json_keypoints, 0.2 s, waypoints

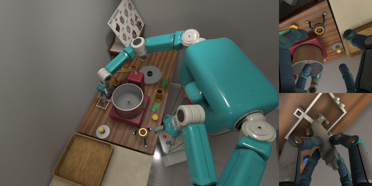R 633 -327 939, 31 -3 -95, 76 -60 26, 20, tips 0 -16 121, 17 0 122, 0 18 122, -16 0 121. L 332 150 1219, 24 -11 -96, 18 98 -7, 79, tips 0 47 123, 46 0 123, 0 -46 123, -46 0 123. Base. Camera 465 323 1885, -9 -51 -85, -97 25 -5
{"right": {"points": [595.9, -323.9, 1052.7, 617.4, -315.4, 933.2, 647.9, -339.4, 943.8], "thumb": [0.0, -15.8, 121.2], "index": [17.3, 0.0, 121.9], "middle": [0.0, 17.8, 121.7], "ring": [-15.7, 0.0, 120.9]}, "left": {"points": [302.6, 163.3, 1334.1, 341.0, 198.7, 1215.2, 322.9, 101.1, 1221.9], "thumb": [0.0, 46.6, 123.4], "index": [46.2, 0.0, 123.2], "middle": [0.0, -46.3, 123.2], "ring": [-46.3, 0.0, 123.2]}, "base": [0.0, 0.0, 0.000]}

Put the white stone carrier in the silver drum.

{"right": {"points": [595.7, -323.9, 1055.0, 623.1, -320.0, 937.6, 642.2, -335.0, 944.2], "thumb": [0.0, 4.5, 107.9], "index": [-13.6, 0.0, 99.1], "middle": [0.0, -14.1, 98.9], "ring": [12.4, 0.0, 100.9]}, "left": {"points": [302.4, 163.4, 1334.2, 340.8, 198.6, 1215.3, 322.7, 101.3, 1222.0], "thumb": [0.0, 46.1, 123.6], "index": [45.9, 0.0, 123.5], "middle": [0.0, -45.9, 123.5], "ring": [-45.9, 0.0, 123.5]}, "base": [0.0, 0.0, 0.001]}
